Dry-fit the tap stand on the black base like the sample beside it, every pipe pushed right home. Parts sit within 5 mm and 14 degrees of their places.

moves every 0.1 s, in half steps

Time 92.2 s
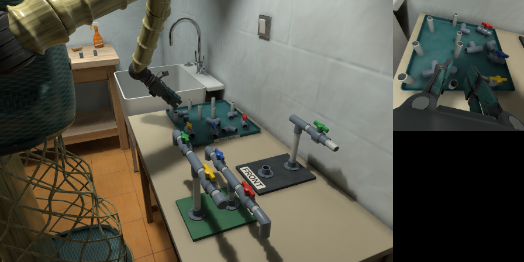C529 R474631568570571510514500401036e474494505

hold
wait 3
R501500497
hold
hold
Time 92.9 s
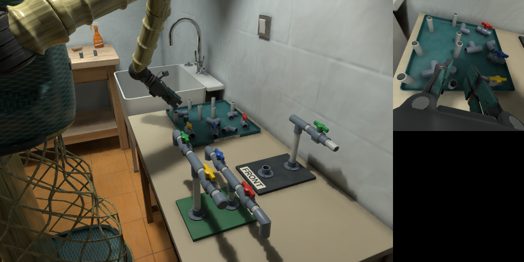C529 R474631568570571510514500401036e475494505

hold
R502524499e521536492
R502546499e539570484
R503554501e541586483
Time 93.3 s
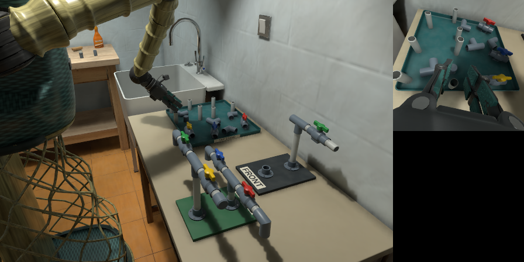C529 R474637568570571509514499401036e479501503

R501550502e537582480
R500542500e533576478
R497534499e531570474
R500518500e519546484
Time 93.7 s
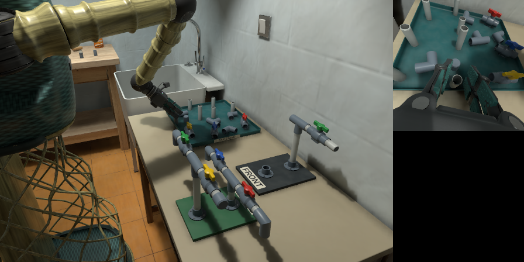C529 R474646568570571509514499401036e486517498

hold
R498500501
hold
R500500500500498500464
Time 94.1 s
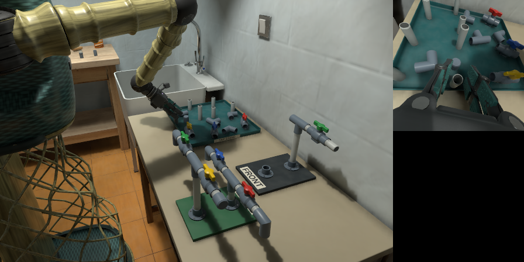C529 R474646568570571510514499401036e487520498

hold
hold
hold
hold
hold
